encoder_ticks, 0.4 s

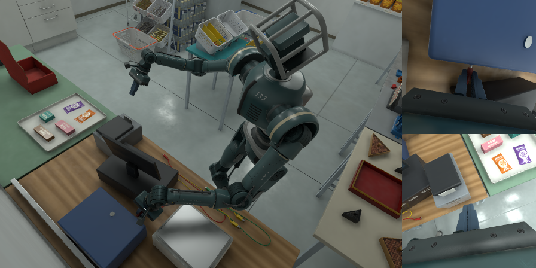R joints 39 47 -17 85 61 -82 -15, 579 -380 216, 48 22 -85, 42 -91 0, 0. L joints 40 18 -26 64 35 -73 52, 626 214 53, 36 -19 -91, 55 -75 37, 10. Torso joints 467. Base. Camera 614 706 1080, -26 -63 -74, -95 28 10
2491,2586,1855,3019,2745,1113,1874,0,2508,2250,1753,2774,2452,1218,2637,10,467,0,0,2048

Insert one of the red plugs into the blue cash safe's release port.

2491,2586,1855,3019,2745,1113,1874,5,2523,2249,1756,2747,2457,1223,2622,0,467,0,0,2048
